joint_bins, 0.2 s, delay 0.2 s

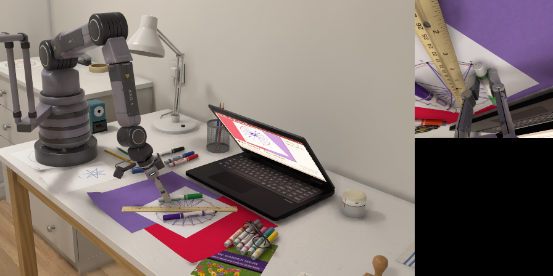R joints 48 65 100 -97 -23 34, 374 -305 772, 42 12 -90, -30 95 -2, 13. Camera 556 -1588 1432, -5 93 -35, 100 6 2

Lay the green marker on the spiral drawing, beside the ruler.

128 128 128 128 128 128 78
